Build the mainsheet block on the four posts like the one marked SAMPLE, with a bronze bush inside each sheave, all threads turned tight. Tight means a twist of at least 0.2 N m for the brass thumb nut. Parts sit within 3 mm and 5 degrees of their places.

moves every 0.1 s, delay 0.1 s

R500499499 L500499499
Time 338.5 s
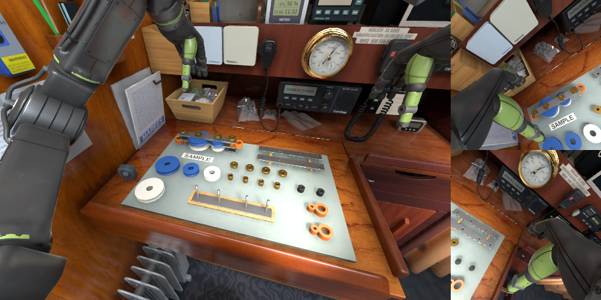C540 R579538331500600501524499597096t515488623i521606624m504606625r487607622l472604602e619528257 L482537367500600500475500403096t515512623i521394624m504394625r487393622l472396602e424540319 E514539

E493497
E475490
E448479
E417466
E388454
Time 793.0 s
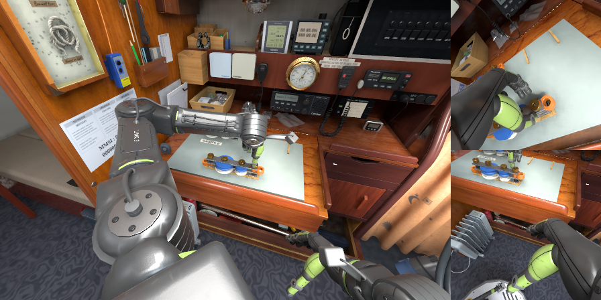C539 R540616292449586505529511595096t515488623i521606624m504606625r487607622l472604602e558626211 L529607373500600502478502402034t515478624i524429625m506429625r490460566l479461560e446556350 E559538

L498455492t500497500i500502500m500501500l500500499
L495455483t500502500i500498500m500498500
L492462475t500507501i500494501m500494501r500500501l501500500
L492475474t500511501i500491501m500491501
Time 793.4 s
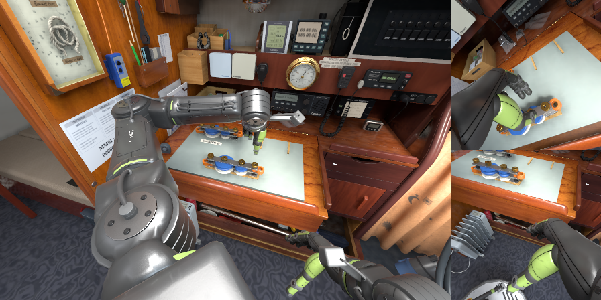C539 R540616292449586505529511595096t515488623i521606624m504606625r487607622l472604602e558626211 L527589368501600502478502402031t515475624i524430625m506429625r490460565l478461559e446554350 E559538

L493488478i500492500l500500501
L496496487i500496500m500496500
hold
hold
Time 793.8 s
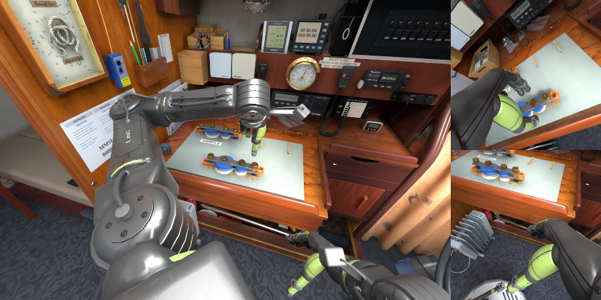C539 R540616292449586505529511595096t515488623i521606624m504606625r487607622l472604602e558626211 L525585361501600502478502402049t515485625i524421625m506421626r490460566l478461560e445553350 E559538

hold
hold
hold
hold
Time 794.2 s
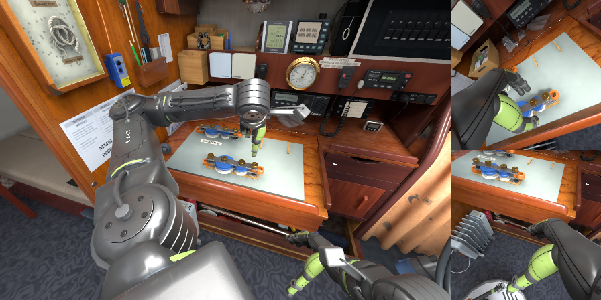C539 R540616292449586505529511595096t515488623i521606624m504606625r487607622l472604602e558626211 L525585361500600502478502402050t515485625i524421626m506421625r490460566l478461560e445553349 E559538

hold
hold
hold
hold
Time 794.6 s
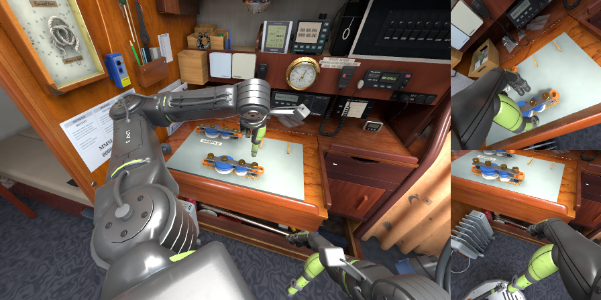C539 R540616292449586505529511595096t515488623i521606624m504606625r487607622l472604602e558626211 L525585361500600502478502402050t515485625i524421626m506421625r490460566l478461560e445553349 E559538

hold
hold
hold
hold
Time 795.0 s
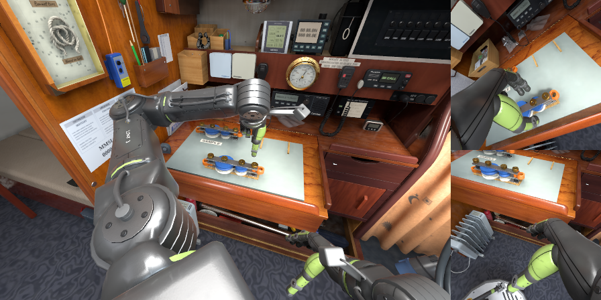C539 R540616292449586505529511595096t515488623i521606624m504606625r487607622l472604602e558626211 L525585361500600502478502402050t515485625i524421626m506421625r490460566l478461560e445553349 E559538

done
